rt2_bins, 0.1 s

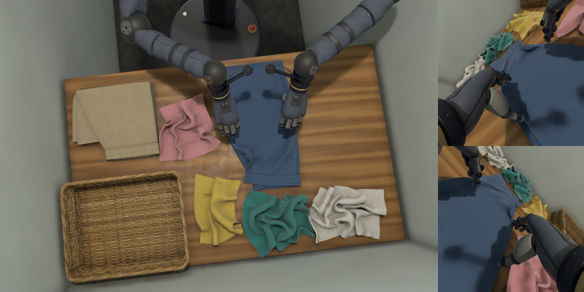R 555 185 68, 1 0 -100, 84 55 1, 90, tips 15 -5 125, 21 99 126, 4 99 126, -13 99 122, -28 99 105. L 496 366 68, 2 0 -100, -100 -9 -2, 89, tips 15 6 125, 21 -99 126, 4 -99 126, -13 -100 122, -28 -99 105. Base. Camera 765 191 1169, -9 -2 -100, -22 98 0

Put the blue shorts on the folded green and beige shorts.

0 128 128 128 128 128 128 17 128 128 128 128 128 128 128 128 128 128 128 128 128 128 128 128 128 128 128 128 128 17 128 128 128 128 128 128 128 128 128 128 128 128 128 128 128 128 128 128
